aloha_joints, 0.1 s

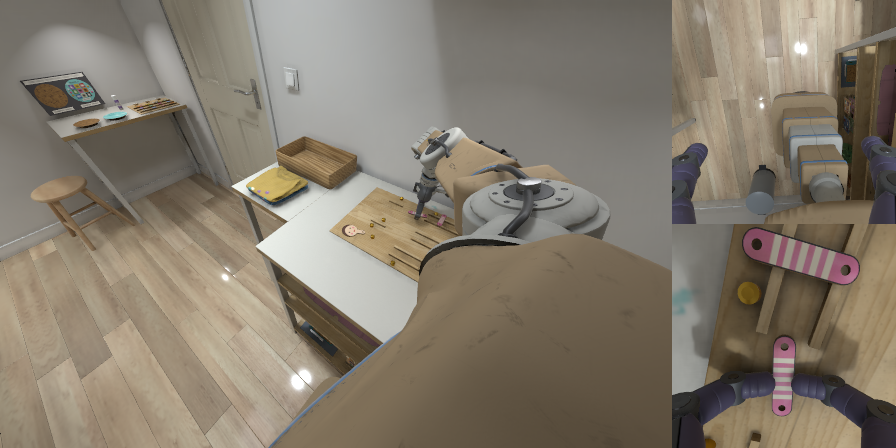R joints 69 64 -123 19 -55 44 -44, 236 -742 6, 0 0 -100, -29 96 0, 11, tips 0 -15 130, 0 13 130. L joints 156 0 -136 82 -58 70 -106, 384 142 410, 0 0 -100, 0 -100 0, 126, tips 0 75 146, 0 -74 147. Torso joints 513. Base. Head -50 45. Camera 72 -66 584, 45 -54 -71, -77 -64 0
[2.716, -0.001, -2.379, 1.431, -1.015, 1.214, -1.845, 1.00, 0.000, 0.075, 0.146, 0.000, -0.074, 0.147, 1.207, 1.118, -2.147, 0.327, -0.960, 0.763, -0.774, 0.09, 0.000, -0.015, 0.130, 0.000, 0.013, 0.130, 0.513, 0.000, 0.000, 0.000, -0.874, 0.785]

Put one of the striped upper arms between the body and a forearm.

[2.716, 0.000, -2.379, 1.432, -1.015, 1.214, -1.845, 1.00, 0.000, 0.075, 0.146, 0.000, -0.074, 0.147, 1.214, 1.118, -2.158, 0.324, -0.960, 0.770, -0.774, 0.00, 0.000, -0.009, 0.127, 0.000, 0.005, 0.126, 0.513, 0.000, 0.000, 0.001, -0.871, 0.785]
